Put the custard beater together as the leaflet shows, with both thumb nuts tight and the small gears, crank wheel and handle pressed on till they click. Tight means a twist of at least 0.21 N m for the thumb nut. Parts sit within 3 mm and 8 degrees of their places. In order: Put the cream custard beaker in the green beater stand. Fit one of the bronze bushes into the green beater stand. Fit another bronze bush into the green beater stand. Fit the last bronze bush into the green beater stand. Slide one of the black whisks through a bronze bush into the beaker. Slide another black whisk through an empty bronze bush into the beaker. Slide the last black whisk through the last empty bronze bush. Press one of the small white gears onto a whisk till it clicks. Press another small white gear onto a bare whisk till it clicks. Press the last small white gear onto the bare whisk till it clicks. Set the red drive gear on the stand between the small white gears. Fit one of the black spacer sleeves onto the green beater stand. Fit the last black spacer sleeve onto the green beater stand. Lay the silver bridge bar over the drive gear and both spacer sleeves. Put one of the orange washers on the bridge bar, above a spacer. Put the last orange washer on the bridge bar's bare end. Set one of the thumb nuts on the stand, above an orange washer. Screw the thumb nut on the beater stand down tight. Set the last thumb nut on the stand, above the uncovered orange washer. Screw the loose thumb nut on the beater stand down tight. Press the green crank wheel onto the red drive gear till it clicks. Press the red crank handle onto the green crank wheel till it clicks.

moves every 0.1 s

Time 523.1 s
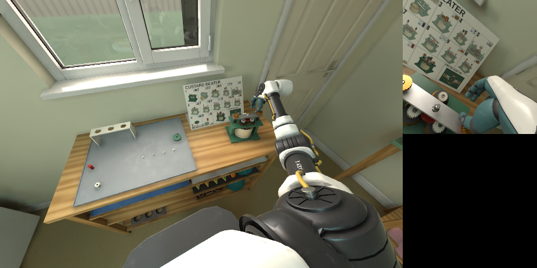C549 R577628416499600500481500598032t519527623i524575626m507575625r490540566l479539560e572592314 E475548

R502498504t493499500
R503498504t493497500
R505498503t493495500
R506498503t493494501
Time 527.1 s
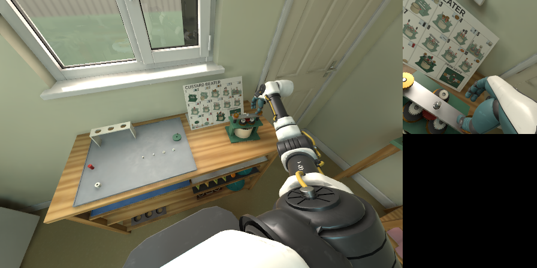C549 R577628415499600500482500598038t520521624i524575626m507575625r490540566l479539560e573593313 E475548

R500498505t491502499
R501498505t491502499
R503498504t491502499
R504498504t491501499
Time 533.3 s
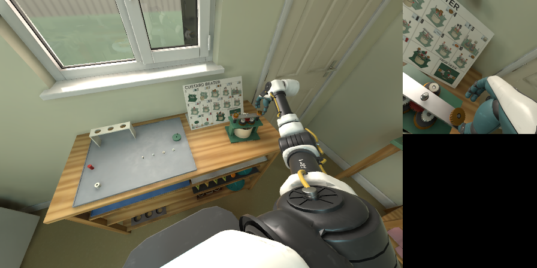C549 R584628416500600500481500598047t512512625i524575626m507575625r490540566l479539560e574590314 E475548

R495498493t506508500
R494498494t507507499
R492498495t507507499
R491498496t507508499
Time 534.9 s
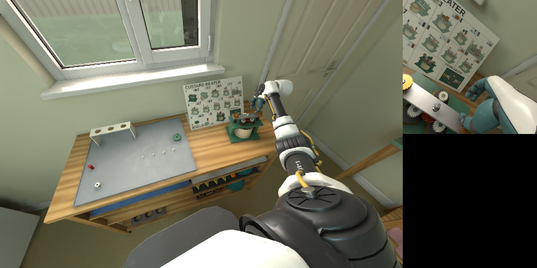C549 R577628416499600500481500598034t519526623i524575626m507575625r490540566l479539560e571592315 E475548

R502497505t493499500
R504497504t493497500
R505498503t493496500
R506498502t493495500
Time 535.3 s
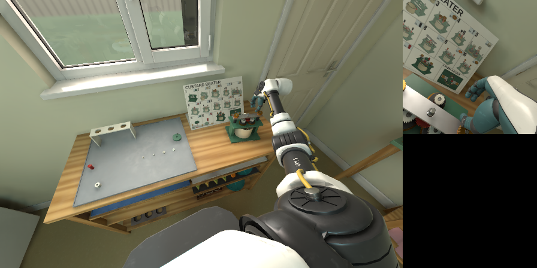C549 R578628419499600500482500598034t517526624i524575626m507575625r490540566l479539560e569590317 E475548

R507498502t493494501
R508498501t493492501
R508499499t494491501
R508499497t495490500
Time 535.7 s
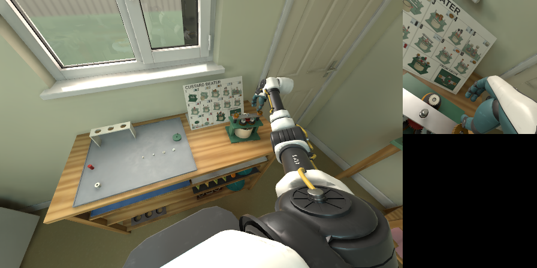C549 R580628420499600500482500598034t513525624i524575626m507575625r490540566l479539560e567588319 E475548

R508499496t496489500
R508499495t497488500
R507499493t498487501
R507499492500500499500t500487501
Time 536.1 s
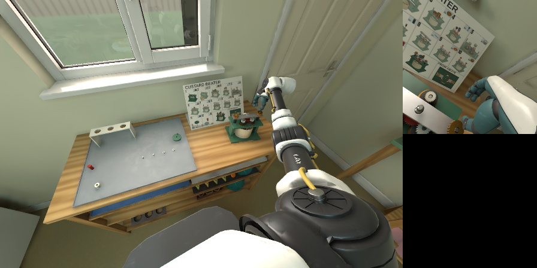C549 R582627420499600500481500598036t511524623i524575626m507575625r490540566l479539560e568587319 E475548

R506499490t501486501
R504500490t502486501
R501499490t504489501
R501499490t505489501
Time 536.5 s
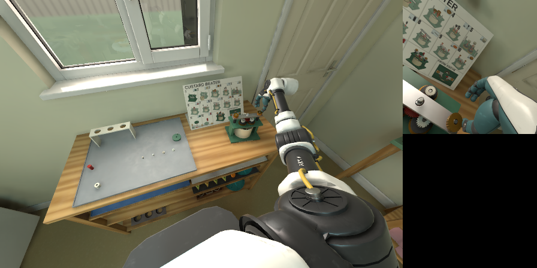C549 R584627418500600500481500598040t510520624i524575626m507575625r490540566l479539560e571588316 E475548

R500499489t506489501
R498500489t507489501
R497498491t506497500
R497498492t504502500
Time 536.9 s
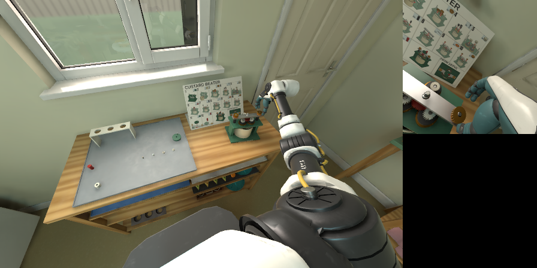C549 R584628415500600500481500598051t516509625i524575626m507575625r490540566l479539560e575590313 E475548

R497498492t502505500
R497498491t501507500
R497498488t498508500
R496499485
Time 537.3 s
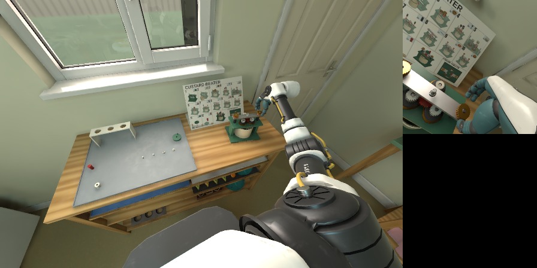C549 R583628411500600500482500598044t517515625i524575626m507575625r490540566l479539560e579592309 E475548

R497498489t498504500
hold
hold
R499499499
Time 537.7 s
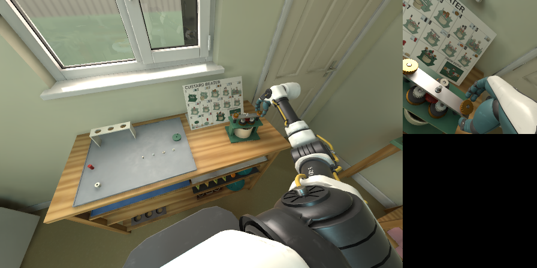C549 R582628409500600500482500598041t515519625i524575626m507575625r490540566l479539560e582592306 E475548

hold
hold
hold
Rt500506500i500494500m500495501
Rm500495501
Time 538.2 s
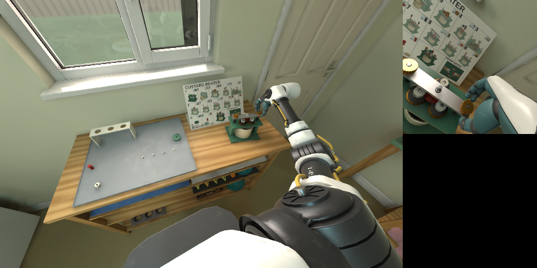C549 R582628409500600500482500598035t515522625i524572626m507573626r490540566l479539560e582592306 E475548

Rt500506500i500494500m500495500
Rt500506500i500494500m500494500
Rt500505500i500494500m500494500
Rt500506500i500498500m500494500
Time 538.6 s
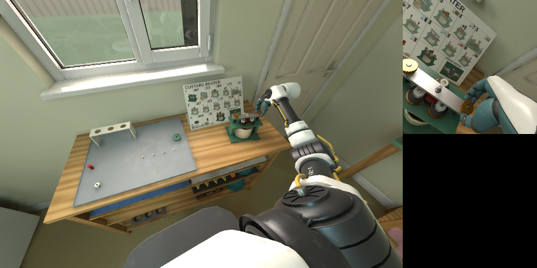C549 R582628409500600500482500598024t515527625i524566626m507566626r490540566l479539560e582592306 E475548

Rt500501499
R499498498t501512496i499492497m499494497r500500499l500500499
Rt502523492i498486496m499489495r500500497l500500497
Rt502527490i498484495m499488494l501500497
Rr500500497
Rt503527491m500488495r500500497l501501498
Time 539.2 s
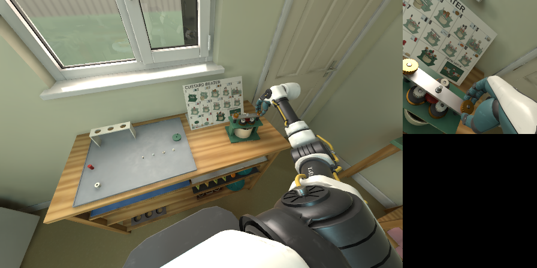C549 R582628409500600500481500598020t514529624i525565625m506564625r490540563l479539557e582592306 E475548

Rl500500498
Rt504527490i497485495m500487495r500500497l500500498
Rt504528489r500500497l500500498
R499497499500501500500t504529489i497484495m499487494l500501498
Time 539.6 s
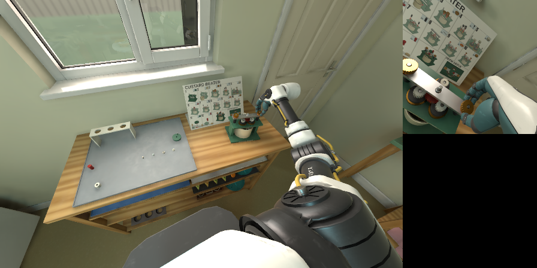C549 R582628409500600500482500598020t515529624i525565625m506564625r490540559l479540554e582592306 E475548

R499497499500507500500m499486494r500501498l500501498
R499498498500513500500r500501498l500501498
R499498498501516500500
R499498499500516500500t506530489r499501499l500501499
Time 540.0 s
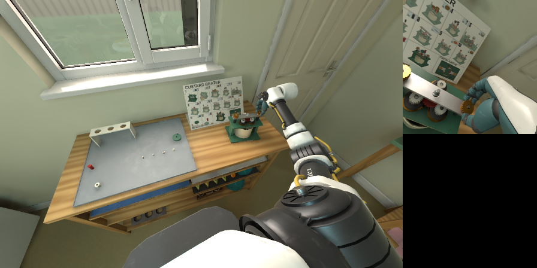C549 R582628409500600500496500600020t512529624i525564626m506564625r490541557l478541552e582594305 E475548

R499498499500517500500
R499498499500517500500t509530488i496484494r500501499l500501499
R499498499500517499500
R499497499500516499500
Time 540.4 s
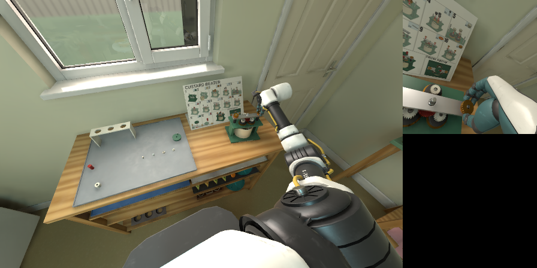C549 R582628409500600500520500598019t511529624i525564625m506564625r490542556l478542551e578597306 E475548

R499497499500512500500
R499497499500508500500t512530488i496484494r499501500
R499498499500506500500
R499498499500506500500
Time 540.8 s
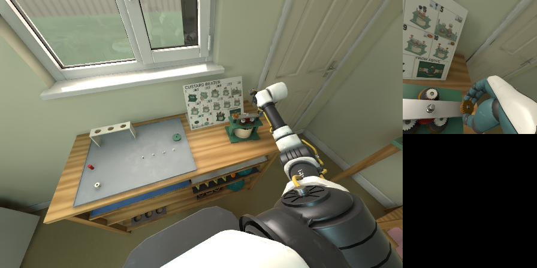C549 R582628409500600500533500594019t511529624i524564625m506564625r490543556l478542551e575599307 E475548

R499497498500506500500
R499497499500506499500t513530488
R499498499500506500500
R499497499500506500500
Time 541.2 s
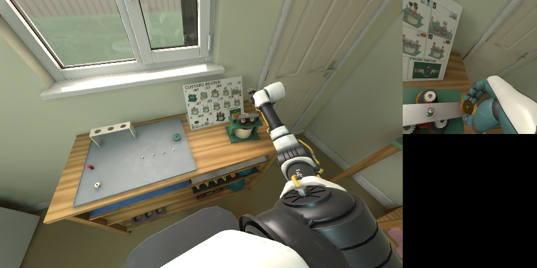C549 R582628409500600500540500591019t511529624i524564625m506563625r490543556l478542551e573599307 E475548

R499497499500506500500
R499498499500506500500t514530488i497483494
R499498499500499500500
hold
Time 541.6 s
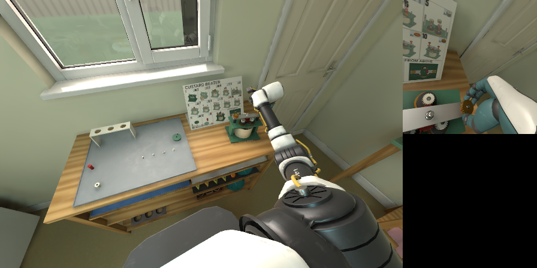C549 R582628409500600500545500590019t512529624i525564625m506563625r490543556l478542551e572600308 E475548

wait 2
Rt514531488i496482494m500488495
hold
R498498499500503500500
R498498499500506500500
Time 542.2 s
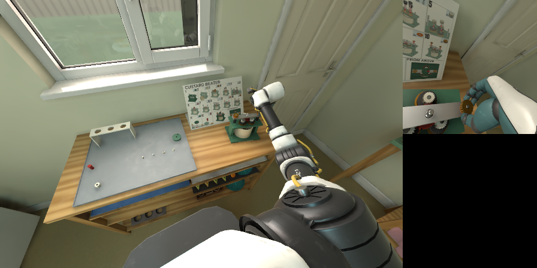C549 R582628409500600500544500590020t517529625i524564626m506563625r490543556l478542551e572600308 E475548

R499498499500507500500
R499498499500506500500t505530487
hold
hold
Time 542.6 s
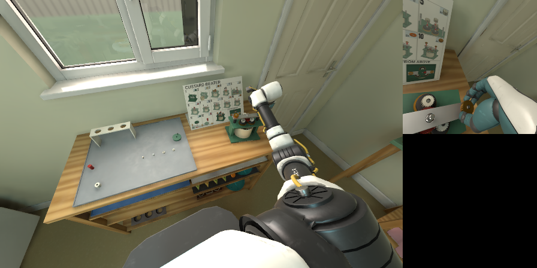C549 R582628409500600500550500587020t519529625i524564626m506564625r490543556l478542551e570600309 E475548

Rt504527490i497485495m500488495
Rt502513497i498493498m500495498
Rt500499500i500501500m500501500
Rt501498500i500503500m500502500
Rt501496500i500505500m500504500
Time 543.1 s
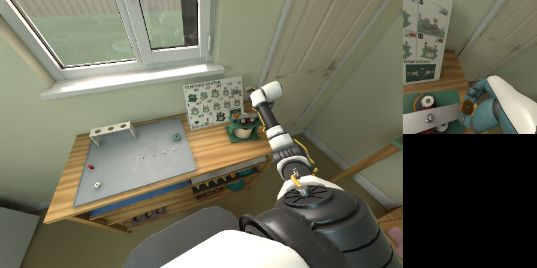C549 R582628409500600500550500586025t519526625i524566626m506566626r490543556l478542551e570600309 E475548

Rt500489500i500512500m500513500r500498502l500499501
Rt498477499i500522499m500524499r501497504l501498505
Rt497480499i500519499r500498506l500498504
Rt497488500m500511500l501498506
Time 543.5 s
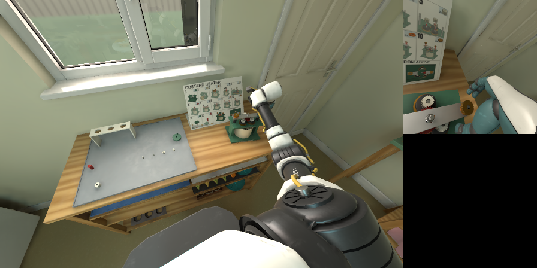C549 R582628409500600500551500586067t517505624i524587625m506589625r490540561l478540555e570600309 E475548

Rt498497500i500504500
Rr500500502l501499504
Rr500500502
Rr500500502
Rr500500502
Rr500500502
hold
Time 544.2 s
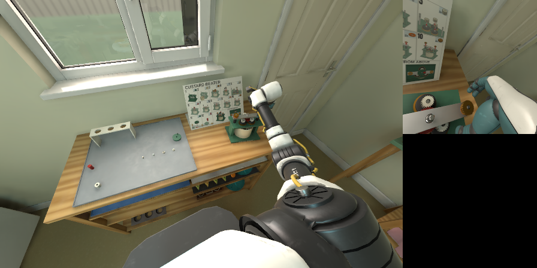C549 R582628409500600500551500586070t515504624i524590625m506589626r490540565l479539560e570600309 E475548

R499495498
R499487498
R497478498500499500500
R490470498500495500500
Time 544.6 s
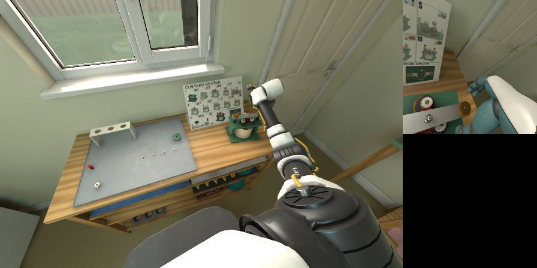C549 R582624409500600500550500586070t515504624i524590625m506589626r490540566l479539560e571599310 E475548

R479471496500492500500
R464483494500489500500
R451499493500487500500
R446509492500487500500
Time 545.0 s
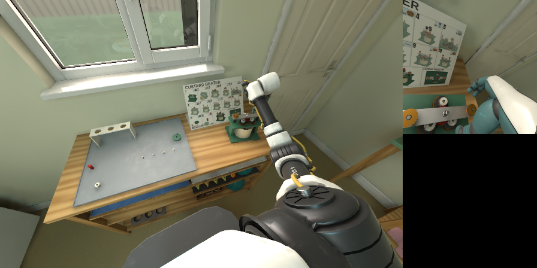C549 R568618407500600500537500593070t515504624i524590625m506589626r490540566l479539560e567601310 E475548

R445511492500487500500
R446511492500487500500
R446511492500487500500
R446511492500487500500
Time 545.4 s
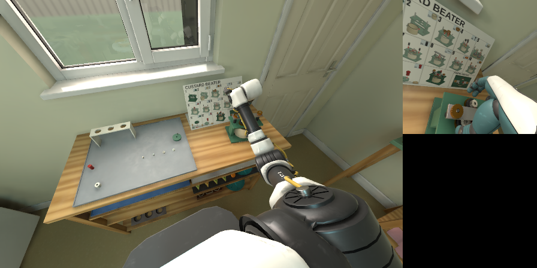C549 R546623404500600500519500598070t515504624i524590625m506589626r490540566l479539560e556609309 E475548

R446510492500487500500
R447510492500487500500
R446511491500487501500
R446511491500487501500
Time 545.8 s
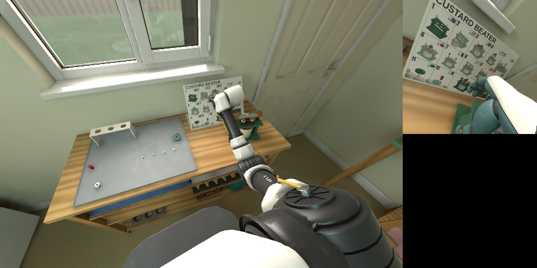C549 R524628401500600500500500600070t515504624i524590625m506589626r490540566l479539560e540615307 E475548

R446511492500487500500
R447511492500487500500
R447511492500487500500
R447510492500487500500
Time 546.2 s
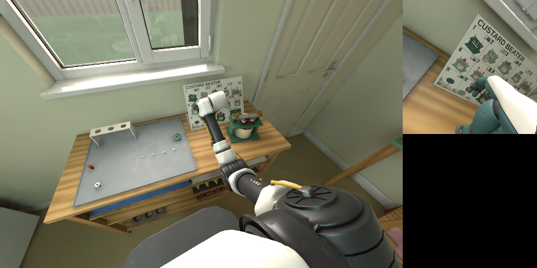C549 R502633398500600500481500598070t515504624i524590625m506589626r490540566l479539560e524617304 E475548

R447510492500487500500
R447511491500487500500
R446511491501487500500
R446511491501487500500
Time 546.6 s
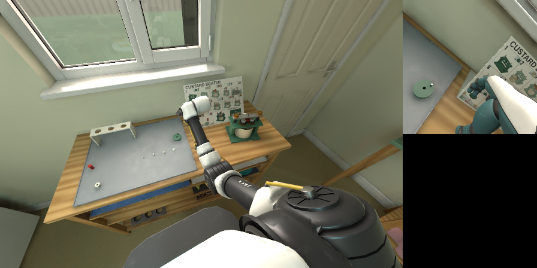C549 R480638395501600500463500593070t515504624i524590625m506589626r490540566l479539560e510615301 E475548

R447511492500487501500
R451512493500488501500
R458515493500489500500
R471520495501490500500
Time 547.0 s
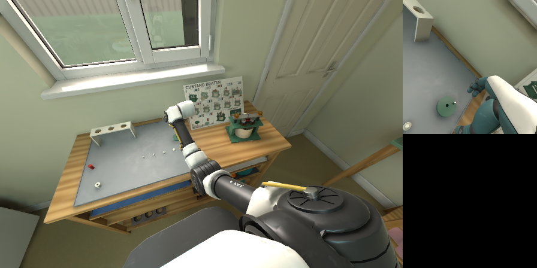C549 R460644393500600500447500585070t515504624i524590625m506589626r490540566l479539560e499611300 E475548

R484523496501492500500
R494521497500495501500
R498515498
R500507499
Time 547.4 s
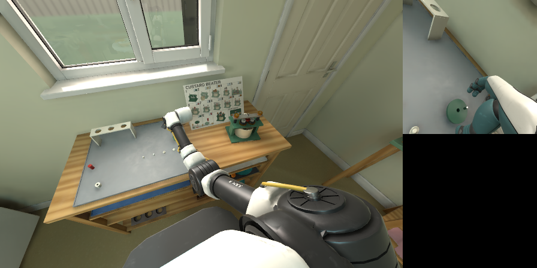C549 R455653392500600500440500580070t515504624i524590625m506589626r490540566l479539560e499611299 E475548

hold
hold
R498506500
R497515500
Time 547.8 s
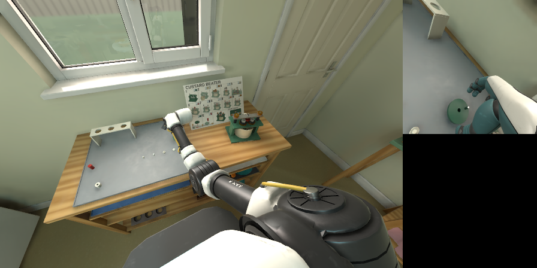C549 R455655392500600500441500580070t515504624i524590625m506589626r490540566l479539560e499611300 E475548

R498520500
R499519500
R500515499
R500510498
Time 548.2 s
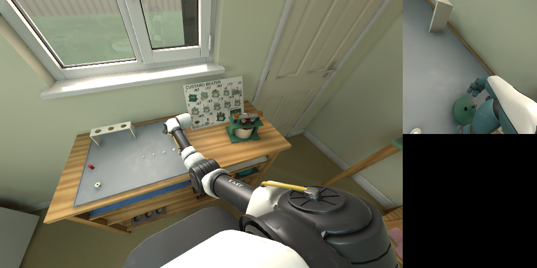C549 R454663393500600500441500580070t515504624i524590625m506589626r490540566l479539560e499610300 E475548

R500505498
R500501499
hold
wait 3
Rt500505500i500494500m500495500
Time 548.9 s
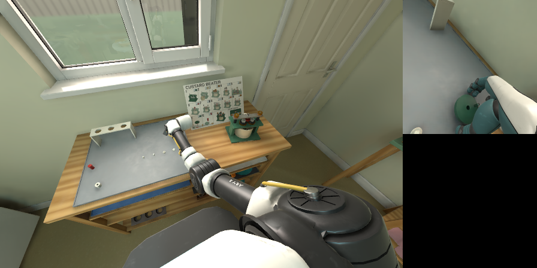C549 R455665393500600500441500580070t515504624i524590625m506589626r490540566l479539560e499610300 E475548

hold
Rt500505500i500495500m500495500
Rt500504500i500495500m500495500
Rt500504500i500495500m500495500
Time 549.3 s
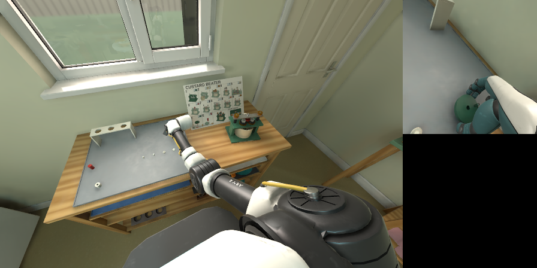C549 R455665393500600500441500580058t515510624i524583625m506583626r490540566l479539560e499610300 E475548

Rt500504500i500495500m500495500
Rt499499500i500495500m500495500
Rt500503500i499498500m500498499
Rt500512499i499496500m500495499r500500498l500501498
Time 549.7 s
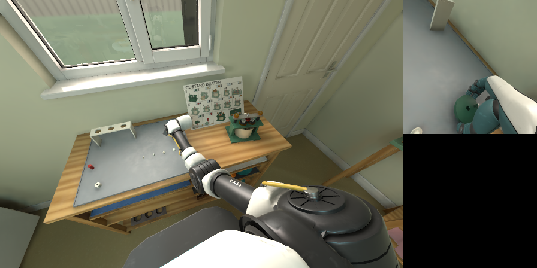C549 R455665393500600500441500580054t515510624i524579625m506579625r490540566l479539560e499610300 E475548

Rt501521497i499493499m500493498r500500497l501500497
Rt501522497i499491499m500491498l501500497
Rt502522497i499489499m500489498r500500497l501501497
Ri499488498r500500497l501500497
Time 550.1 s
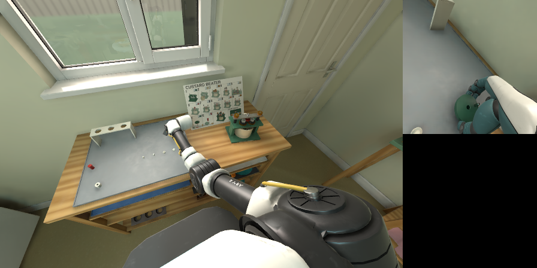C549 R455665393500600500441500580051t515513624i524579626m506579625r490540562l479540556e499610300 E475548

Rl500500498
Rm500489497r500500497l500500498
hold
R499493498i499489499r500501497l500501498
R499484498
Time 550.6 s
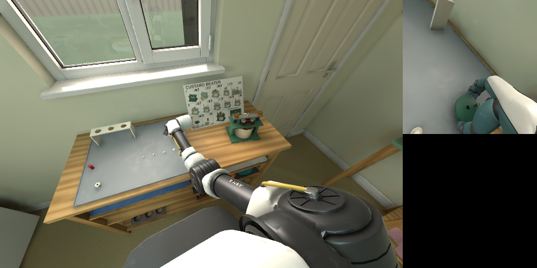C549 R455665392500600500441500580051t515512624i524578625m506578625r490540559l479540553e499610300 E475548

R503473499501503500500
R509464500500507500500r500501499l500501499
R521463501500511500500
R536466504500513500500
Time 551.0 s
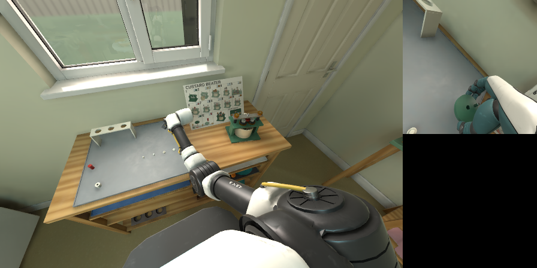C549 R459652393499600501448499585051t516512624i524578626m506578625r490541557l478541552e500612299 E475548

R547473505500514499500r500501499l500501499
R549475505500514500500
R551476505499514500500
R551475505500514500500
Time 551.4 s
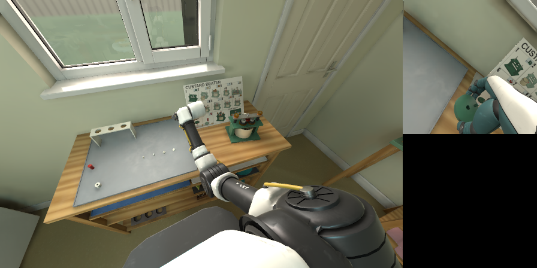C549 R479642396499600500466499594051t516512624i524578626m506578625r490542556l478542551e509616299 E475548

R550476505500514499500
R550476505500514499500
R550476505500514499500
R550476505500514500500
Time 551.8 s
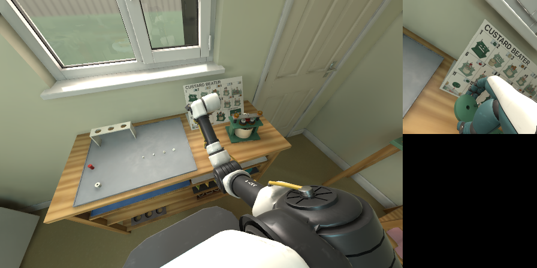C549 R500633398500600501486499599051t516512624i524578626m506578625r490542556l478542551e522617303 E475548

R550476504499514500500
R550476504499514499500
R550476505500514499500
R551475505500514500500
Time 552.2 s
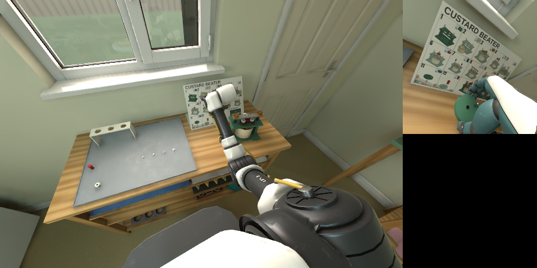C549 R521624401500600500507500600051t516512624i524578626m506578625r490542556l478542551e535614308 E475548

R550475505500514500500
R549475505500514499500
R550476505500514499500
R550475505500514500500
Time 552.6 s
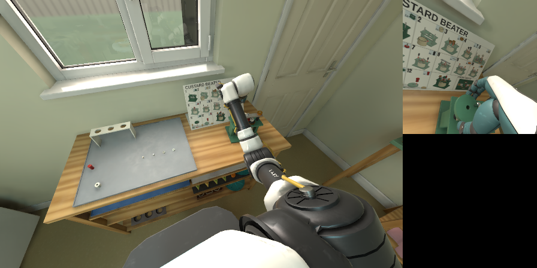C549 R543615404500600500527500596051t516512624i524578626m506578625r490542556l478542551e549608312 E475548

R549480504500513500500
R548489504500513499500
R538503503501512499500
R521517501501510499500
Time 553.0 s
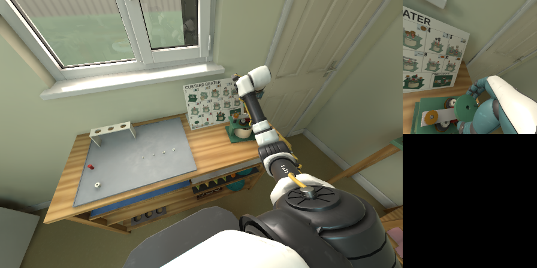C549 R562611406500600500544500590051t516512624i524578626m506578625r490542556l478542551e560601314 E475548

R508523499500507499500
R501520499500504500500
R499512499
hold
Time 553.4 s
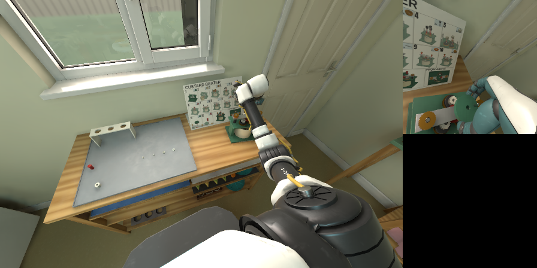C549 R564620406500600500551500586051t516512624i524578626m506578625r490542556l478542551e560604311 E475548

R500499498
hold
hold
R499498499500501500500
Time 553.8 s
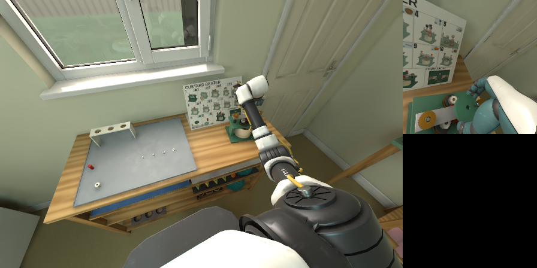C549 R564620406500600500551500586051t516512624i524578626m506578625r490542556l478542551e560604311 E475548

hold
hold
hold
R500499499501499500500
R500501499501499501500
